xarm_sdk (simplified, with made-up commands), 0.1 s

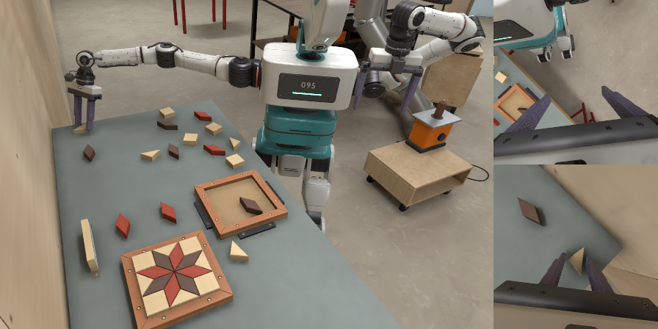R 133 -859 891, 32 -12 -94, -36 -93 0, 50. L 316 198 1172, 0 0 -100, 0 100 0, 128. Base. Camera 1266 -131 1657, -79 -5 -62, -9 99 4
right.set_servo_cartesian([133.2, -858.8, 890.8, -179.9, -19.9, -21.1])
right.set_gripper_position(335)
left.set_servo_cartesian([315.7, 198.2, 1171.6, -180.0, 0.0, -180.0])
left.set_gripper_position(850)
base.move(0.0, 0.0, 0.0)

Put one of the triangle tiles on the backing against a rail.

right.set_servo_cartesian([133.4, -858.8, 890.9, -179.9, -19.8, -21.1])
right.set_gripper_position(165)
